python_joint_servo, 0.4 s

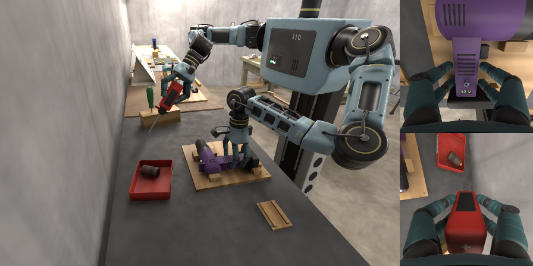R joints 87 56 -90 127 -130 69 -90, 512 -139 221, 63 14 -77, 77 -24 59, 33, tips 19 -25 130, 19 24 130, -19 24 130, -19 -27 130. L joints 39 34 -64 117 50 -101 149, 363 95 52, 0 0 -100, -18 -98 0, 45, tips 19 31 130, 19 -31 131, -19 -30 131, -19 31 131. Torso joints 783. Base. Camera 727 577 489, -37 -79 -49, -91 42 1
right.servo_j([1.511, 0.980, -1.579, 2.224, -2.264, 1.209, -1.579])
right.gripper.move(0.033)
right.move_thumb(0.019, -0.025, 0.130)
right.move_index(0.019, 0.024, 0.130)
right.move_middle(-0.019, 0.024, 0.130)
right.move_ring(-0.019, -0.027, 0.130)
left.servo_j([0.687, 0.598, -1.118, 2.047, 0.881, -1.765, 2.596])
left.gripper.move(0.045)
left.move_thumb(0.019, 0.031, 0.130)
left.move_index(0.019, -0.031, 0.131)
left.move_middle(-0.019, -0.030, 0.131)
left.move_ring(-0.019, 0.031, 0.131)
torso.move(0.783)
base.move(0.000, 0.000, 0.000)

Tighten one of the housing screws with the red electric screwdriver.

right.servo_j([1.571, 0.684, -1.523, 2.155, -2.018, 1.464, -1.477])
right.gripper.move(0.018)
right.move_thumb(0.019, 0.002, 0.118)
right.move_index(0.019, -0.015, 0.109)
right.move_middle(-0.019, -0.015, 0.109)
right.move_ring(-0.019, 0.013, 0.110)
left.servo_j([0.691, 0.724, -1.022, 2.193, 0.949, -1.746, 2.523])
left.gripper.move(0.047)
left.move_thumb(0.019, 0.032, 0.131)
left.move_index(0.019, -0.032, 0.131)
left.move_middle(-0.019, -0.031, 0.131)
left.move_ring(-0.019, 0.032, 0.131)
